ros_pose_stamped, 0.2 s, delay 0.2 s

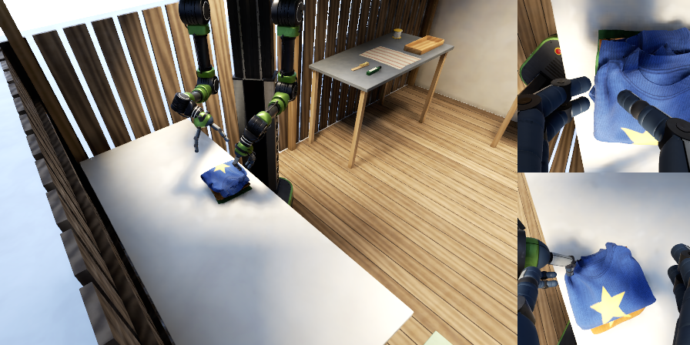R 499 -69 277, 54 42 -73, 49 -86 -13, 126, tips 0 -75 146, 12 74 147, -12 74 147. L 461 64 126, -6 -9 -99, 69 -72 2, 27, tips 0 23 145, 12 -21 146, -12 -21 146. Base. Camera 1595 446 1134, -72 -20 -66, -22 97 -5
right_pose: {position: {x: 0.4989, y: -0.0689, z: 0.2770}, orientation: {x: -0.906, y: -0.213, z: -0.332, w: 0.152}}
right_gripper: {position: 0.1261}
right_thumb: {thumb_x: 0.0000, thumb_y: -0.0749, thumb_z: 0.1456}
right_index: {index_x: 0.0115, index_y: 0.0742, index_z: 0.1465}
right_middle: {middle_x: -0.0115, middle_y: 0.0741, middle_z: 0.1467}
left_pose: {position: {x: 0.4607, y: 0.0642, z: 0.1264}, orientation: {x: 0.926, y: 0.373, z: -0.046, w: 0.030}}
left_gripper: {position: 0.0267}
left_thumb: {thumb_x: 0.0000, thumb_y: 0.0227, thumb_z: 0.1454}
left_index: {index_x: 0.0115, index_y: -0.0211, index_z: 0.1462}
left_middle: {middle_x: -0.0115, middle_y: -0.0211, middle_z: 0.1465}
base: {forward: 0.0000, left: 0.0000, turn_left: 0.000}

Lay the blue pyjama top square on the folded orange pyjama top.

right_thumb: {thumb_x: 0.0000, thumb_y: -0.0756, thumb_z: 0.1452}
right_index: {index_x: 0.0115, index_y: 0.0737, index_z: 0.1463}
right_middle: {middle_x: -0.0115, middle_y: 0.0740, middle_z: 0.1463}
left_pose: {position: {x: 0.4635, y: 0.0677, z: 0.1490}, orientation: {x: 0.926, y: 0.373, z: -0.046, w: 0.029}}
left_gripper: {position: 0.0269}
left_thumb: {thumb_x: 0.0000, thumb_y: 0.0231, thumb_z: 0.1453}
left_index: {index_x: 0.0115, index_y: -0.0215, index_z: 0.1461}
left_middle: {middle_x: -0.0115, middle_y: -0.0218, middle_z: 0.1462}
base: {forward: 0.0000, left: 0.0002, turn_left: 0.000}
